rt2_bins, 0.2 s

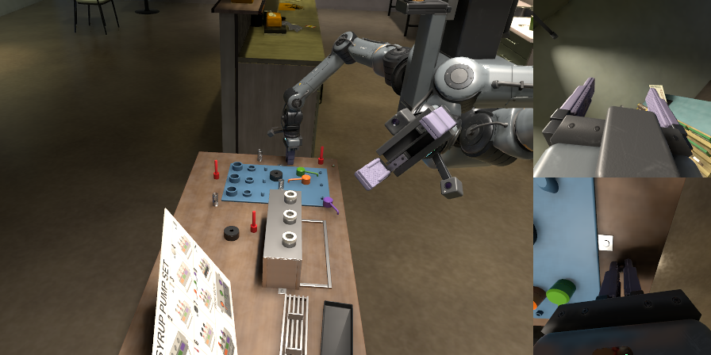R 291 -607 793, 0 0 -100, 5 -100 0, 12. L 434 585 1490, 64 74 22, 55 -25 -80, 94. Base. Camera 671 1030 1748, -14 -84 -53, -99 15 3

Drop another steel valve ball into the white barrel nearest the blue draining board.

0 128 129 134 128 128 128 230 128 128 128 128 128 128 0 128 128 128
